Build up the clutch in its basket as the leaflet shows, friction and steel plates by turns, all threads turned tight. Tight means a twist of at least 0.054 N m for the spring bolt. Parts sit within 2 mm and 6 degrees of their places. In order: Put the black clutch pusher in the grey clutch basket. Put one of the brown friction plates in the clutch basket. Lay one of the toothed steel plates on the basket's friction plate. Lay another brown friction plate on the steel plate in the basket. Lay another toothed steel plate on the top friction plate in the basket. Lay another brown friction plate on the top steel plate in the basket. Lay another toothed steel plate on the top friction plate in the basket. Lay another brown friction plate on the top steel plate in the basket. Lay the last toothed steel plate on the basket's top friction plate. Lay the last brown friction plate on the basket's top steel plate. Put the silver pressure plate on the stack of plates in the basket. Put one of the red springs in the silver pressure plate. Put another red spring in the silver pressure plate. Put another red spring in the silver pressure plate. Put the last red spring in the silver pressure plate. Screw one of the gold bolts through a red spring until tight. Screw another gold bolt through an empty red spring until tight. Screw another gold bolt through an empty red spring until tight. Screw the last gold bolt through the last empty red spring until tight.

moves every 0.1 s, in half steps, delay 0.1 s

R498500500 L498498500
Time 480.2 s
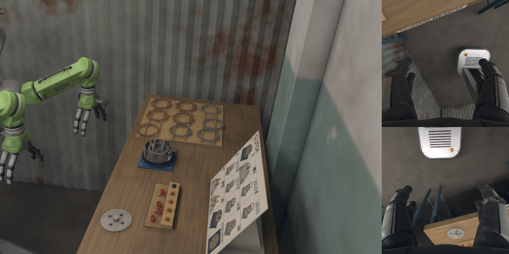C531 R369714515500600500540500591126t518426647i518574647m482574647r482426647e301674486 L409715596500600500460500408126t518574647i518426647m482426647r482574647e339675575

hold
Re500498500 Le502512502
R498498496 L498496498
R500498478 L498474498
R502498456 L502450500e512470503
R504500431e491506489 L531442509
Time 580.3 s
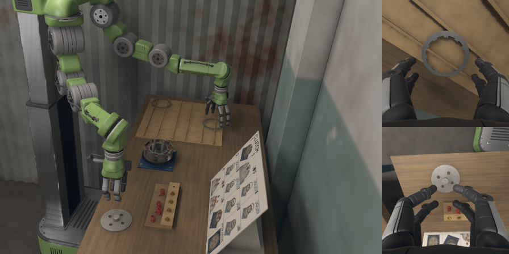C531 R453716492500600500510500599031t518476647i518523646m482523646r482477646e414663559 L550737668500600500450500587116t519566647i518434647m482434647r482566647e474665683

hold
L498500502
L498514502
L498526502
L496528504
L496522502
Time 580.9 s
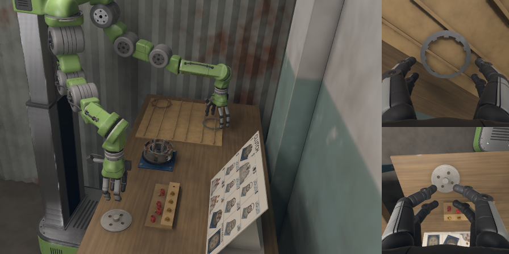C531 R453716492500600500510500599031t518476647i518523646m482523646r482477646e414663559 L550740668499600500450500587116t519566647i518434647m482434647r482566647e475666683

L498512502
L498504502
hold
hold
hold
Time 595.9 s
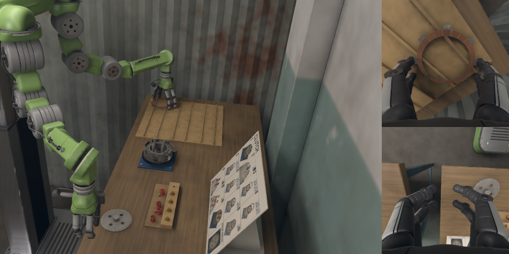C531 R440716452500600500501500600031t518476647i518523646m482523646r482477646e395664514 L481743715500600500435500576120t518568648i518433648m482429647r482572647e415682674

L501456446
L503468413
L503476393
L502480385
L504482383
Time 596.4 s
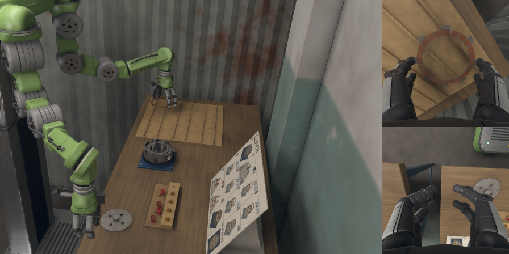C531 R440716452500600500501500600031t518476647i518523646m482523646r482477646e395664514 L481734698500600500435500576119t518568648i518433648m482429647r482572647e411681666

L504484383
L504482385
L502482385
L504482383
L504482383
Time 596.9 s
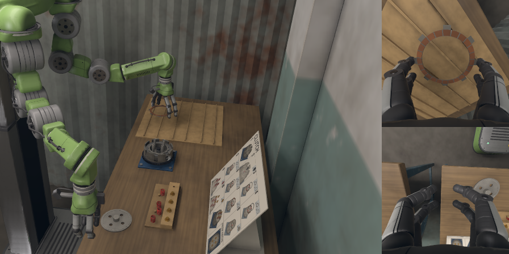C531 R440716452500600500501500600031t518476647i518523646m482523646r482477646e395664514 L483730667500600501435500576119t518568648i518433648m482429647r482572647e407679655

L502484383
L502482385
L504482385
L504482385
L504482385
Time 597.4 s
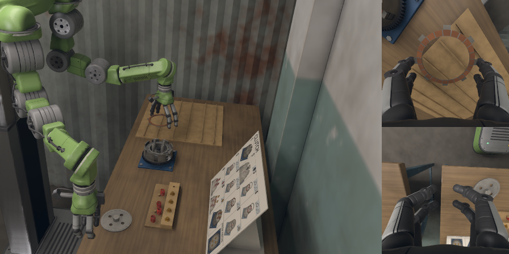C531 R440716451500600500501500600031t518476647i518523646m482523646r482477646e395664514 L484726636500600501435499576119t518568648i518433648m482429647r482572647e408675646

L502482385
L502482385
L502482387
L503488395
L502500407
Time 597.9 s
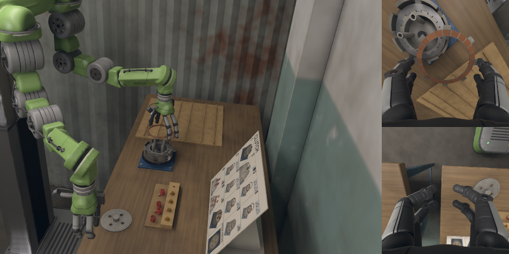C531 R440716451500600500501500600031t518476647i518523646m482523646r482477646e395664514 L486721605500600501435499576119t518568648i518433648m482429647r482572647e415669634

L501518438
L499530470
L497528494
L498518502
L498510504498500498500
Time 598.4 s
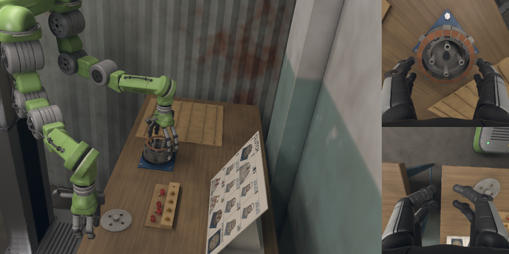C531 R440716451500600500501500600031t518476647i518523646m482523646r482477646e395664514 L486726590500600500435499576119t518568648i518433648m482429647r482572647e419668627

L498504502
hold
L498500502
hold
hold
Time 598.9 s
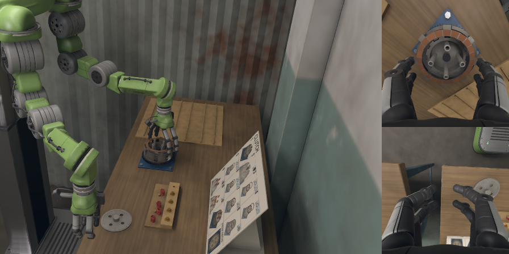C531 R440716451500600500501500600031t518476647i518523646m482523646r482477646e395664514 L486728590500600500435500576119t518568648i518433648m482429647r482572647e418669627

hold
hold
hold
L498498504
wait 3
L496500502
L496500502500500502500
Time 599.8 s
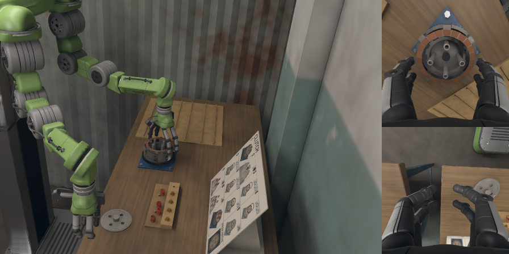C531 R440716451500600500501500600031t518476647i518523646m482523646r482477646e395664514 L486728590500600500435501576119t518568648i518433648m482429647r482572647e418669628

L496502502
L496504502
L498510502
L498512502
L498512502
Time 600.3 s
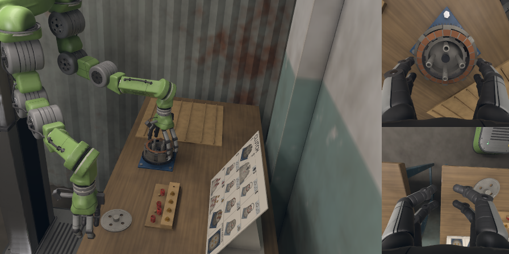C531 R440716451500600500501500600031t518476647i518523646m482523646r482477646e395664514 L486730590499600500435500576119t518568648i518433648m482429647r482572647e418670627

L498510502
L498508502
L498504502
hold
L498500502
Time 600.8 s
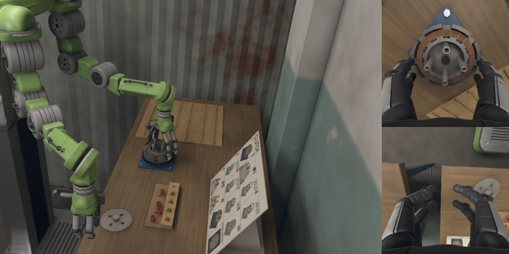C531 R440716451500600500501500600031t518476647i518523646m482523646r482477646e395664514 L486732590499600500435500576119t518568648i518433648m482429647r482572647e418671628

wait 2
Lt500502500i500500501
Lt500499501i500502501
Lt500497502i500503502
Li500502502
hold
Lt500501500i500500501
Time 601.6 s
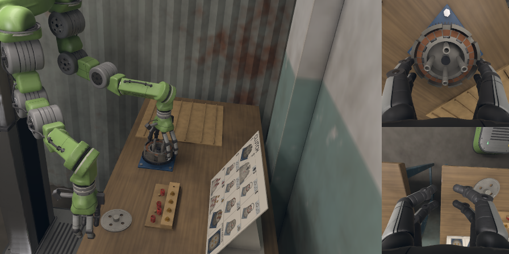C531 R440716451500600500501500600031t518476647i518523646m482523646r482477646e395664514 L486732590499600500435500576121t518568649i518431649m482429647r482572647e418671627

Lt500504498i500495498
Lt500506498i500495498
Lt500506498i500495498
Lt500504498i500496498
Li500498499
Lt500501499
R499498506 L498494502
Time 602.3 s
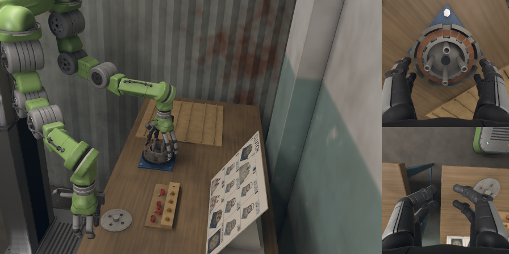C531 R440716451500600500501500600031t518476647i518523646m482523646r482477646e395664514 L486732590499600500435500576126t518576646i518424646m482429647r482572647e418671627

R504504520500498500500 L498474502
R511512535500494500500 L499452508
R520518550500492500500 L507446536
R526522564500490500500 L514454569
R529526576500488500500 L522470596
